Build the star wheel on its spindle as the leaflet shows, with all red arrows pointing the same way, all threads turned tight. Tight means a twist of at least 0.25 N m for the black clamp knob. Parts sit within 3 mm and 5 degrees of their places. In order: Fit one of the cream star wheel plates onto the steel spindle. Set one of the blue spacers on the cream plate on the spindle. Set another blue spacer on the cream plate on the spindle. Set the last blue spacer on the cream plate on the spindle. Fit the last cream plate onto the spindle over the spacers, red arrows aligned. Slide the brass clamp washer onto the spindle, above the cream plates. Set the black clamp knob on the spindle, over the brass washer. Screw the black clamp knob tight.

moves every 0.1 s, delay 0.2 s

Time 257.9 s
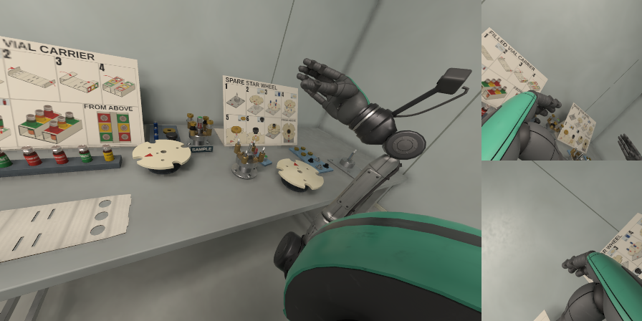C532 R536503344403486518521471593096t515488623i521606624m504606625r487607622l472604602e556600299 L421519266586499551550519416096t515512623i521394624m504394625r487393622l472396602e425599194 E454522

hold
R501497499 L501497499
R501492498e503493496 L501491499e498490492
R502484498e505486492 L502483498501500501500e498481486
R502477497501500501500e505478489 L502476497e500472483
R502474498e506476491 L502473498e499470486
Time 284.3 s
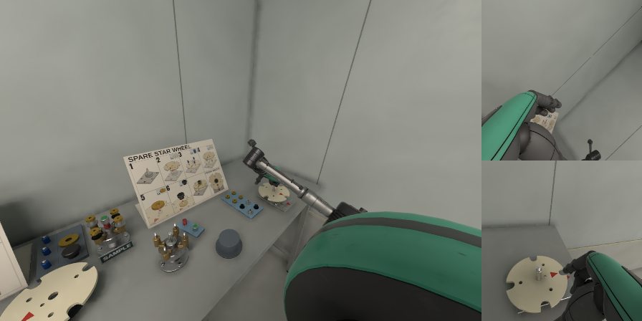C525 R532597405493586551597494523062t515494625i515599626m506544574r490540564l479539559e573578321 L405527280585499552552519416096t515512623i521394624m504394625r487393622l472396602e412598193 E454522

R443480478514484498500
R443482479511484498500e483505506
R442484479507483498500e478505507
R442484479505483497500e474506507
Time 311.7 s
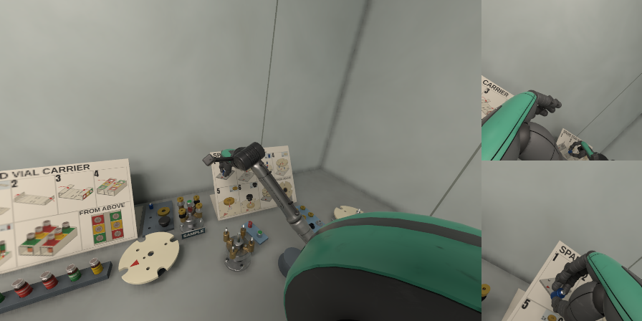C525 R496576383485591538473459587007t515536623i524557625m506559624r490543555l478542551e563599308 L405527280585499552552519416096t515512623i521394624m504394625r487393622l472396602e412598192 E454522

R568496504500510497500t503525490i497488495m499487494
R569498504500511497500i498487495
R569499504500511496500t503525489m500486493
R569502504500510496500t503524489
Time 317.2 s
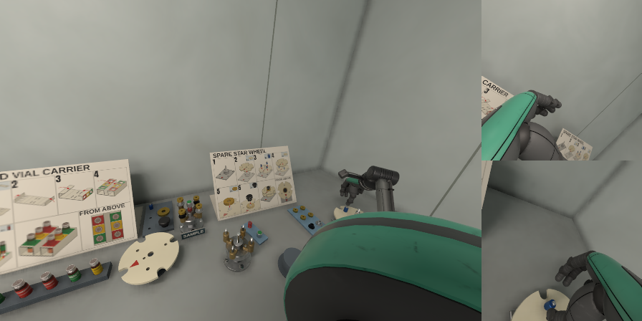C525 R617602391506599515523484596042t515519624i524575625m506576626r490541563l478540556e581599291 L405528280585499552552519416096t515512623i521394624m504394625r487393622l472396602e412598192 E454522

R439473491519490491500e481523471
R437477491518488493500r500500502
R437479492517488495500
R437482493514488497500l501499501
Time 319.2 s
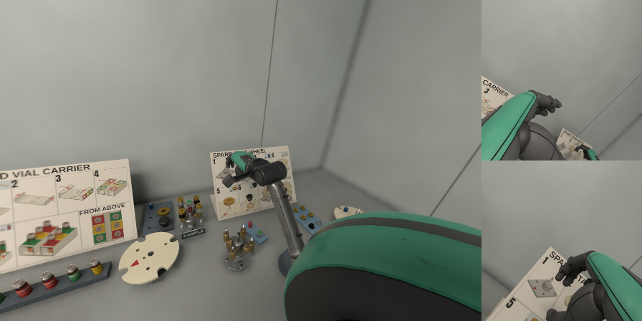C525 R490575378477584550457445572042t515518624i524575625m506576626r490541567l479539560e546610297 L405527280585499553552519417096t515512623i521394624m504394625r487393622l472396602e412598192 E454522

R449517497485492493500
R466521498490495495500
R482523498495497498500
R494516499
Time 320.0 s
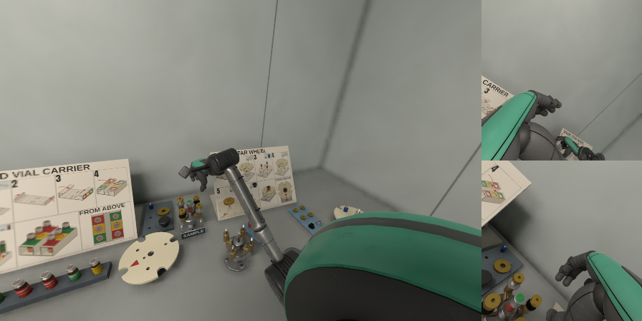C525 R465587376483595525441469575042t515518624i524575625m506576626r490541567l479539560e535605306 L405527280585499552552519416096t515512623i521394624m504394625r487393622l472396602e412598192 E454522

B502504504
B507515517
B513530533
B518541545
B519543545
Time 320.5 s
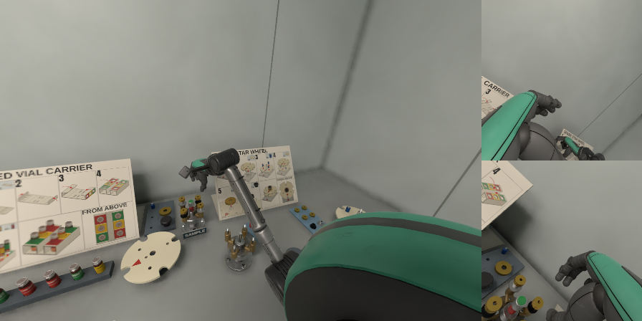C525 R465587376482595525442469575042t515518624i524575625m506576626r490541567l479539560e530605305 L405527280585499552552519416096t515512623i521394624m504394625r487393622l472396602e408598189 E454522

B515535537
B508519520
hold
hold
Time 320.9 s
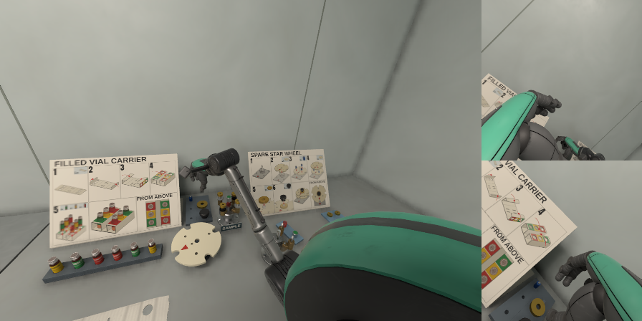C525 R466587376484595525441470575042t515518624i524575625m506576626r490541567l479539560e538605307 L405529280585498553552518417096t515512623i521394624m504394625r487393622l472396602e415598193 E454522

hold
hold
hold
hold
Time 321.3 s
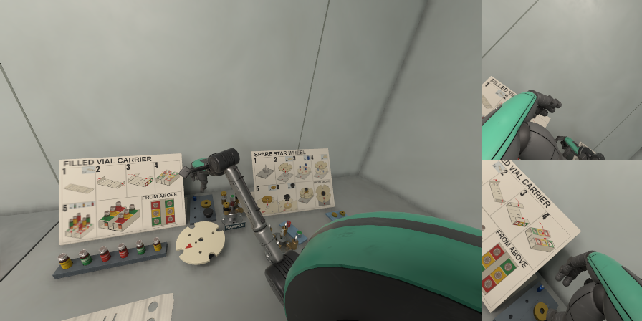C525 R465587376482595525442469575042t515518624i524575625m506576626r490541567l479539560e534605305 L405527280585499552552519416096t515512623i521394624m504394625r487393622l472396602e410598192 E454522

hold
hold
hold
hold
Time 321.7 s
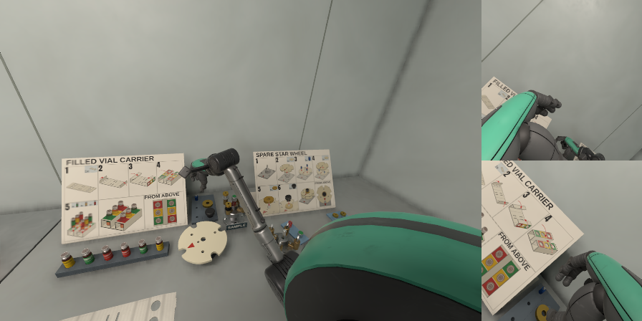C525 R465586376483595525441469575042t515518624i524575625m506576626r490541567l479539560e535605306 L405528280585499553552519417096t515512623i521394624m504394625r487393622l472396602e412598193 E454522

R495503514498500498500
R492507531495499496500
R489512546492499495500
R487517550491499494500
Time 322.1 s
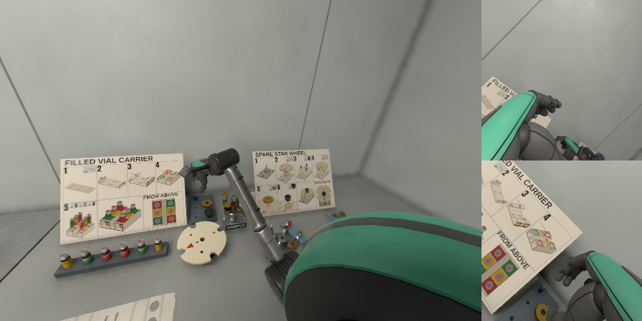C525 R465587380484596524441472575042t515518624i524575625m506576626r490541567l479539560e533603310 L405527280585499553552519417096t515512623i521394624m504394625r487393622l472396602e412598193 E454522

R485524549491499493500
R484531544492499493500
R483539536492499494500
R483544528493499495500
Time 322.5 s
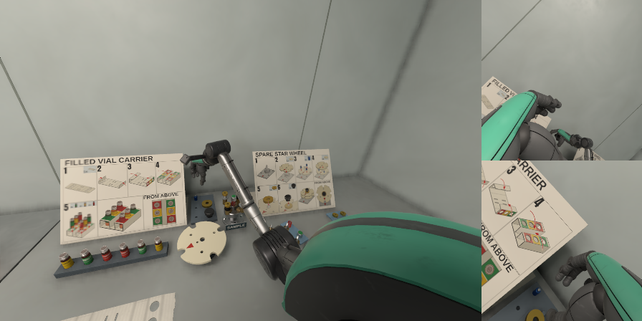C525 R460595398493599511438487577042t515518624i524575625m506576626r490541567l479539560e524591319 L405527280585499553552519417096t515512623i521394624m504394625r487393622l472396602e412598192 E454522

R485547520495499496500
R487546514497500497500
R490539507
R493529503500500500500
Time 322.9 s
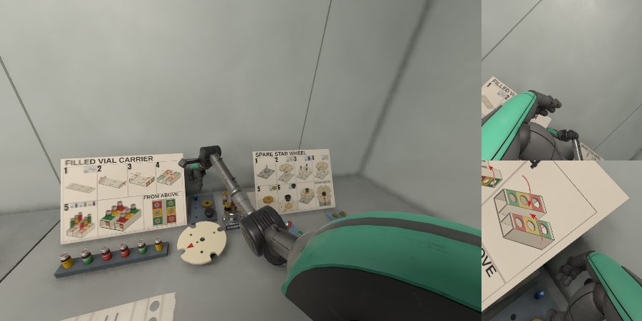C525 R454613409500600501436499577042t515518624i524575625m506576626r490541567l479539560e516582323 L405528280585499553552519417096t515512623i521394624m504394625r487393622l472396602e412598192 E454522

R497516501
hold
hold
hold
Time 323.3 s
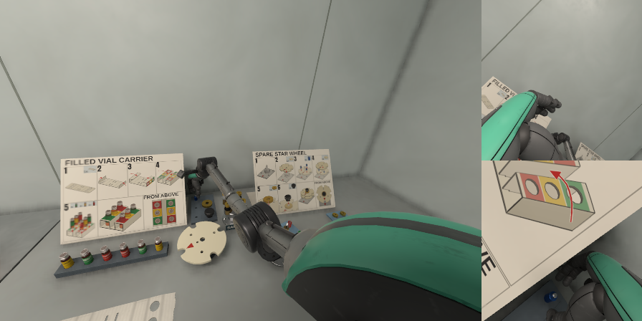C525 R451623410500600500436500577042t515518624i524575625m506576626r490541567l479539560e514581323 L405527280585499553552519417096t515512623i521394624m504394625r487393622l472396602e412598192 E454522

R500507500t500506500i499495500m500494499
R500513501t500511500i499489500m500488499
R500515501t500512500i500489500m500487500
R500511501t500511500i500489500m500488500
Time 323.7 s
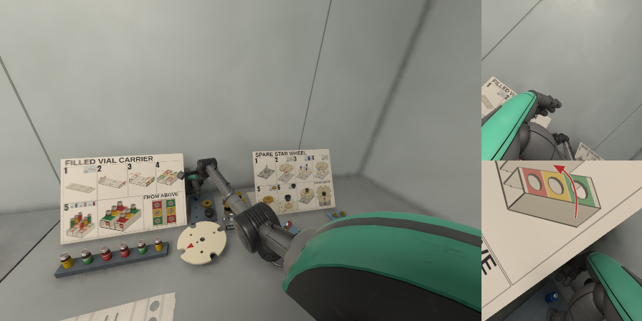C525 R451625410500600500436500577032t515523624i524571625m506570625r490541567l479539560e514582322 L405527280585499553552519417096t515512623i521394624m504394625r487393622l472396602e412598193 E454522

R501507500t500503499i500498500m500499500r500500499
R501504499t502517495i499492498m499493497r500500497l500500498
Rt500502500i500496500m500497500r500499500l500501500
Rl500500501
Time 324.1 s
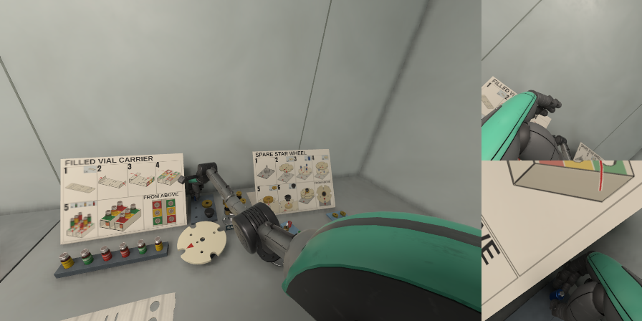C525 R451629410500600500436500577012t515534623i523562625m506561625r490541566l479539559e514582322 L405527280585499552552519416096t515512623i521394624m504394625r487393622l472396602e412598192 E454522

R500500500t500507498i499496499m500496498r499500500l501500500
Rt503526489i498490496m499490494r500500497l500500497
Rt505534482i497486493m499485491l501500497
R500498500t504530484m499486493r500500497l501500497
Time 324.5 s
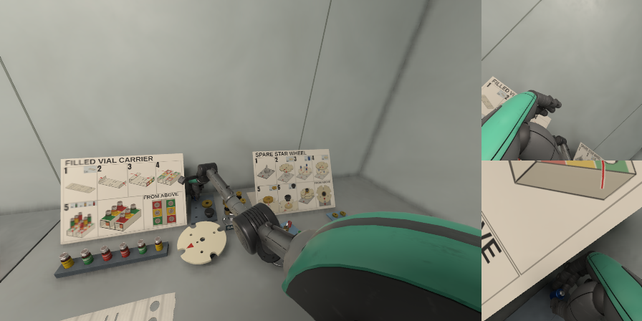C525 R451629410500600500436500577008t516536623i523559625m506559624r490540565l479539559e514582322 L405528280585499552552519417096t515512623i521394624m504394625r487393622l472396602e412598192 E454522

R500489500t504531484i497483493m499483492r500500497l501501498
R501476499t503531484i497480492m499481491l500500498
R508459496502500501500r500500497l500500498
R516448491504500502500t502529485m502485492r500500497l500500498
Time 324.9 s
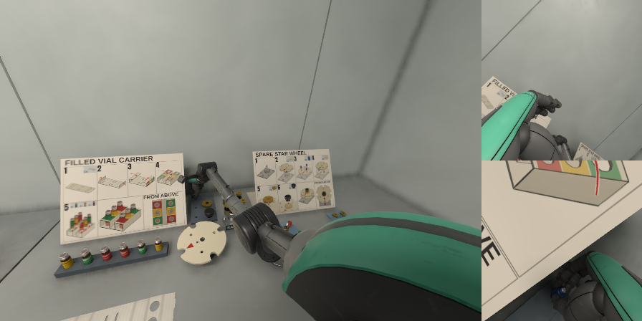C525 R451625410500600500436500577004t517540622i523560625m504557624r490540561l479540555e514582322 L405528280585499552552519416096t515512623i521394624m504394625r487393622l472396602e412598192 E454522

R526442489505499503500t500524488i496483493m501488493l500501498
R534442489505499502500t498520491i496485494m500490495r500501498l500501498
R542444491505498501500t496516493i496486495m499493496r500501498l500501498
R546447493504497501500t496513495i497487496m501495498
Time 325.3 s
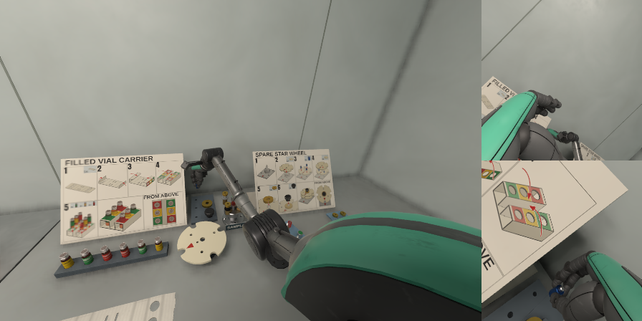C525 R460603407497600507436492576004t519540622i524562626m505556624r490540558l479540553e523587322 L405527280585499552552519416096t515512623i521394624m504394625r487393622l472396602e412598193 E454522

R549449495504496500500t496512496i498488496r499501499l500501499
R549450495504496500500m501496498
R551452494504495499500t496511496r500502499
R554457492504494499500t498510496i497489496m500496498
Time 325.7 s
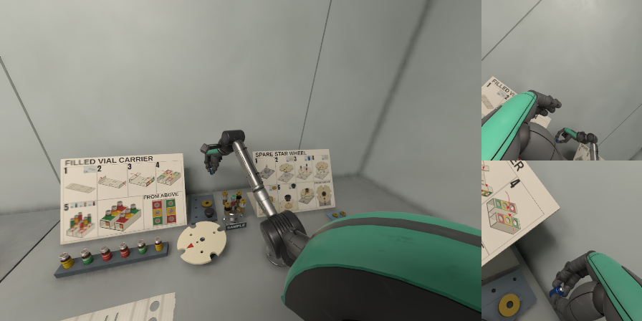C525 R479583404496599514432487573005t516539623i525561626m506556625r490541557l478541551e534587324 L405527280585499552552519416096t515512623i521394624m504394625r487393622l472396602e412598192 E454522

R559467487505492498500t501509496i497490496m500497498r500502499e529498501
R563478483505490496500t503508497i497488496m500498499e532504495
R565492478505488495500t504511497i497487496m500498499e534510489
R564504476506487494500t505517494i496484494m500495498e534515482
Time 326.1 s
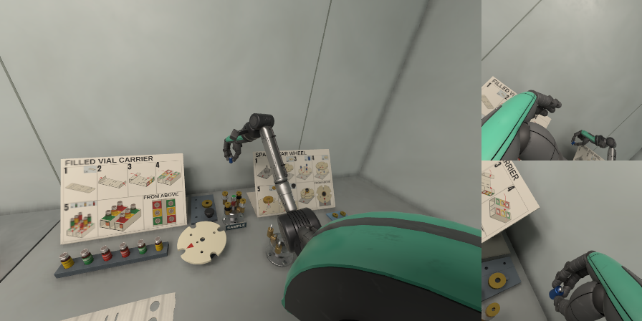C525 R501569400496598521425484564004t513539622i525561625m506555624r490543556l478542551e546586324 L405528280585499552552519416096t515512623i521394624m504394625r487393622l472396602e412598192 E454522

R562515473506487493500t505519492
R561521472505486492500t505518493m500494498e539518471
R560525471505486491500t505515495i497486495m500496499e546515466
R560525472505486491500t505513496m500497499e548511462
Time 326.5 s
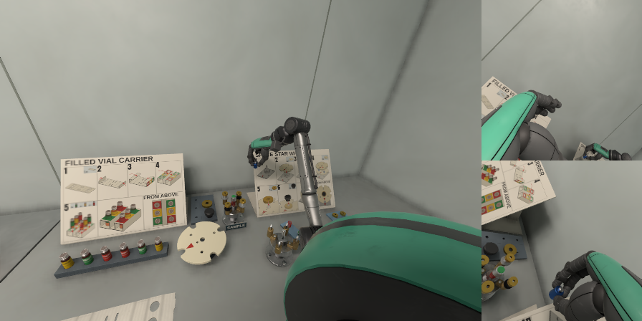C525 R526573390500596529414486548003t513539623i525561626m506554624r490543556l478542551e560594315 L405528280585499552552519416096t515512623i521394624m504394625r487393622l472396602e412598192 E454522

R556523474504487492500t504511497i497487496m501499500e541507462
R550521476504488494500t504508497i497489496m501501500e535504464
R539516481503491495500t504505498i498491497m501503500e525502471
R529512486502493496500t503503499i498492498m500503501e518501478
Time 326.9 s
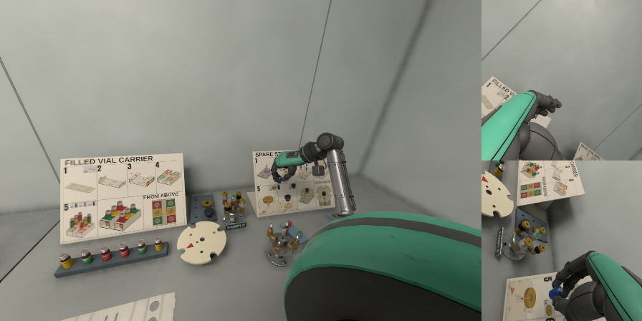C525 R548582379504593536405492531005t514538623i525561626m506554624r490543556l478542551e576598300 L405527280585499552552519416096t515512623i521394624m504394625r487393622l472396602e412598193 E454522

R516506493t502502500i498493498m500504502r500499501l500500501e510499488
Rt502507499i498490497m500500501
Rt503510497m500498499r500500501
R500500500500500499500t503509498i498492498m500496498r500501500l501500500
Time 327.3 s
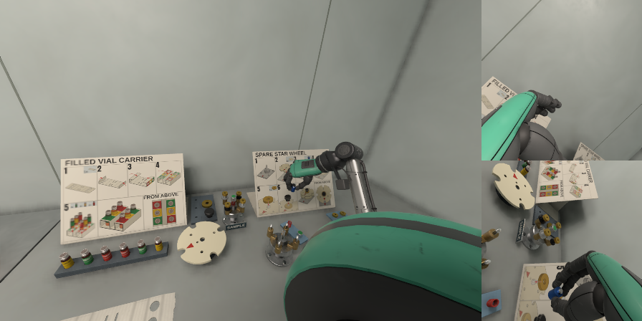C525 R555586376505592538403495525009t515535624i524560626m506558626r490542557l478542552e581598294 L405528280585499552552519416096t515512623i521394624m504394625r487393622l472396602e412598193 E454522

Rt503506498i498494498m500498499
Rt503504499i499494498m500499500
Rt501503499i499496498m500501500r500499502l500499502 B499499499
Rt501502499m500502501r500498503 B498495497
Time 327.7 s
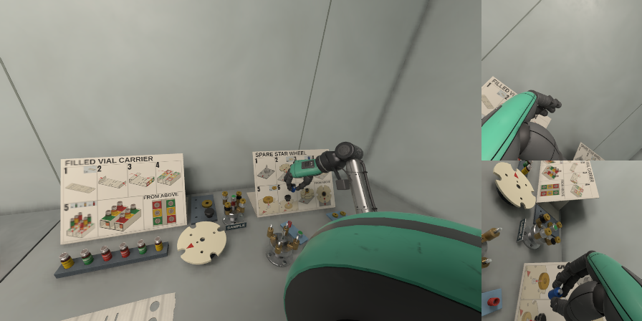C525 R555586376506592538403496525008t516535625i524560626m506556625r490543557l479542552e581598294 L405528280585499552552519416096t515512623i521394624m504394625r487393622l472396602e412598193 E454522

Rt500502499i499497499r500498504l500499503 B495488493
Rt501505498i499496499r500499503l501499503 B492480489
Rt501510497i499494499m500496498r500500501l501499501 B488474485
Rt502511497i499493498r500501498l500500498 B485469482
